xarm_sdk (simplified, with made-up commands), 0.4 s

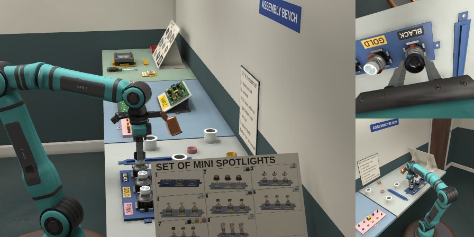R 360 -159 101, 0 0 -100, 7 100 0, 42. Base. Camera 118 -1952 858, 20 92 -33, 98 -21 -1
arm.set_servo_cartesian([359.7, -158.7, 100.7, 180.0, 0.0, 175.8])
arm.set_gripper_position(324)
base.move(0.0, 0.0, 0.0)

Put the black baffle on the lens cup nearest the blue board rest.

arm.set_servo_cartesian([359.6, -159.5, 91.0, 179.9, 0.0, 175.8])
arm.set_gripper_position(261)
base.move(0.1, 0.2, 0.0)
